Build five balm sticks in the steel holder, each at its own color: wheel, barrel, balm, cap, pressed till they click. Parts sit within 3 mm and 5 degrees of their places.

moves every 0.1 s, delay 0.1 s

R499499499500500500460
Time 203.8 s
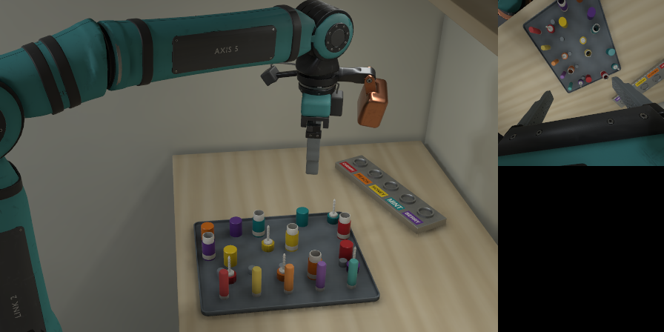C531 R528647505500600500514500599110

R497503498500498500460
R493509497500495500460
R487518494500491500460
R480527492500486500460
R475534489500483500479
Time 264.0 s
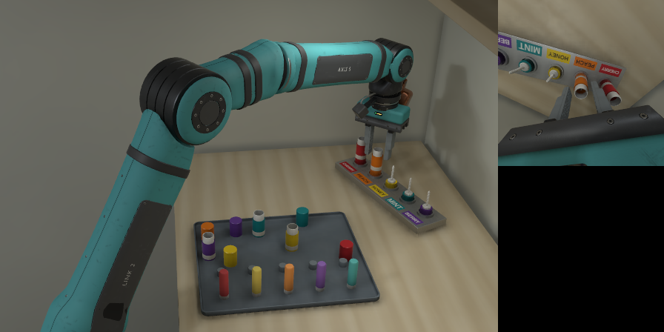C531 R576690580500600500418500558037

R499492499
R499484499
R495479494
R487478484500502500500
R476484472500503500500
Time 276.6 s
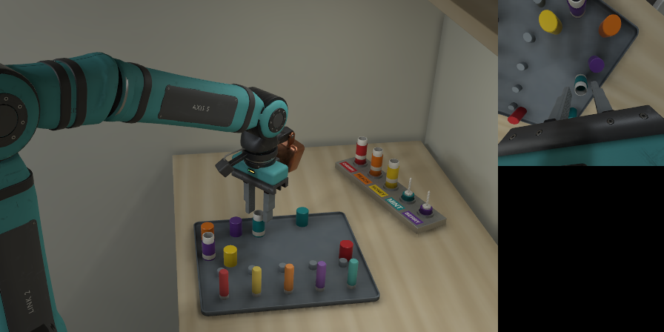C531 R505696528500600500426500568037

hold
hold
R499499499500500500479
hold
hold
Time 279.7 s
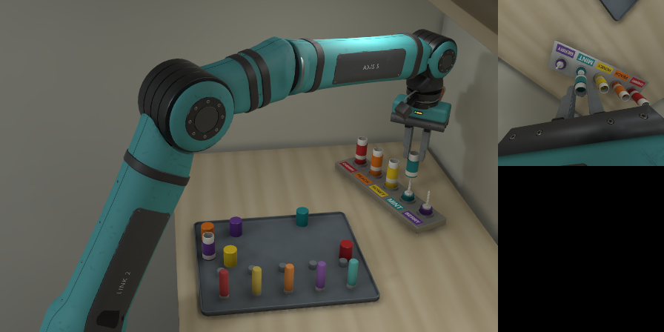C531 R589676553500600500412500547021

hold
R498505499
R498513499
R498522499
R499528499
R499526499
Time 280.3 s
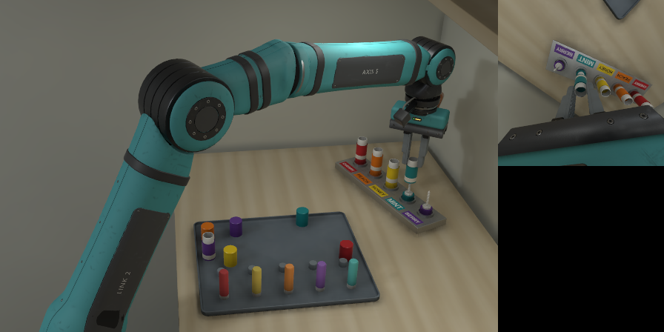C531 R589681553500600500411500546021

R499522499
R499518499
R499517499
R499516499
R499516499
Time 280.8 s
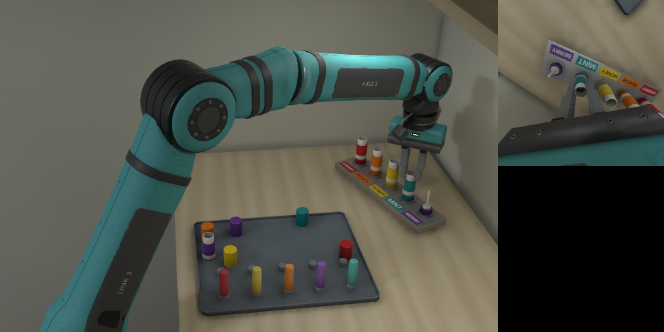C531 R589689553500600500411500546021

R500516500
R500514500
R500508500
R499502500
R499501499
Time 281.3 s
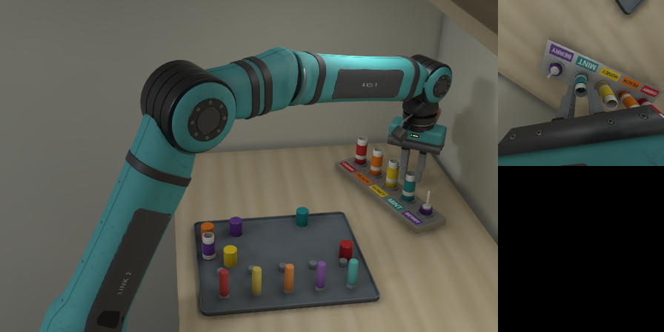C531 R589689553500600500411500546021

R499501499
hold
hold
R499501499500500500516
hold
hold
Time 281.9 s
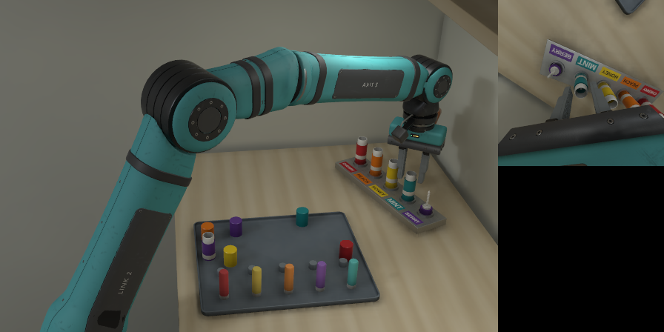C531 R589689553500600500411500546034

hold
R499492499
R499483500
R495474498500501500500
R487468494500502500500
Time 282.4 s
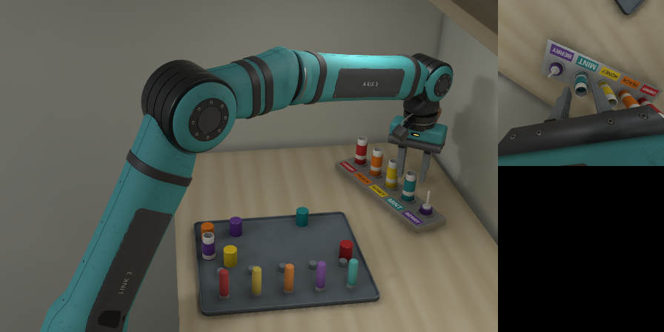C531 R589688553500600500411500547037

R475469489500503500500
R464476484
R454485480500503500500
R448493477500503500500
R442498475500504500500
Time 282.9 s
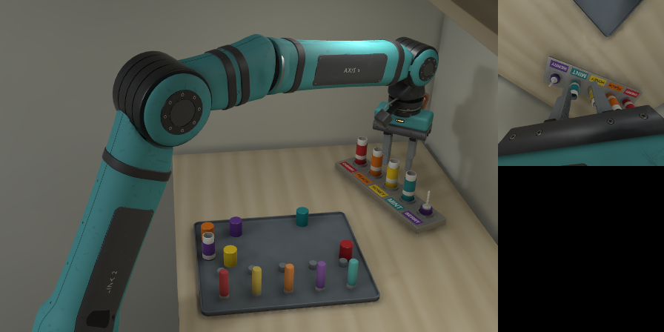C531 R577679548500600500413500549037

R437502472500504500500
R433504471500505500500
R431504470500505500500
R430505470500505500500
R430505469500504500500
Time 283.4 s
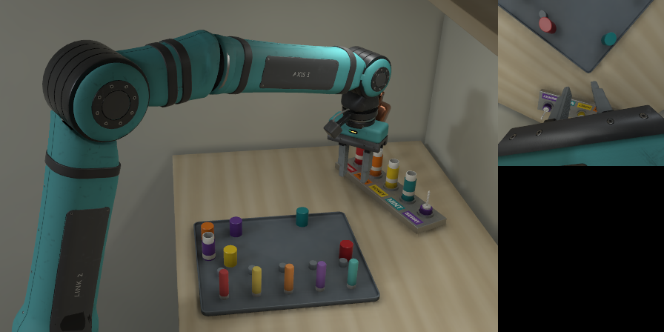C531 R552680538500600500416500555037

R430506469500504500500
R430505470500504500500
R430505469500505501500
R430505470500505501500
R430506470500505501500
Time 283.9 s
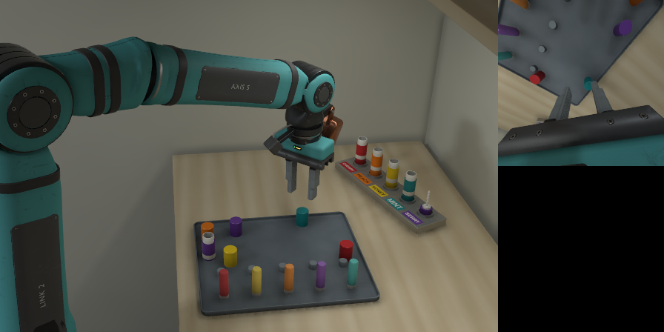C531 R527682528501600500419501559037

R431506470500505500500
R430506469500504500500
R430505469500504500500
R433506470500504500500
R439507473500504501500
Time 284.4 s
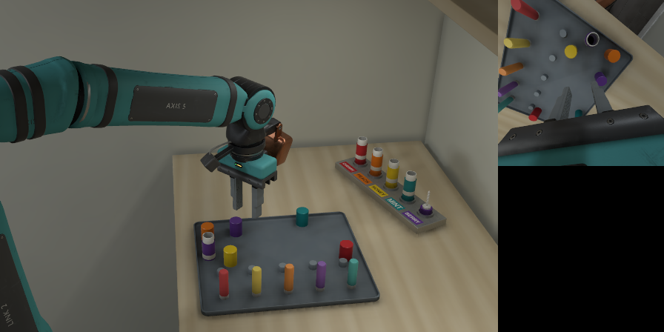C531 R496685516501600500424501565037

R451510478500504501500
R466513485
R480512491
hold
hold
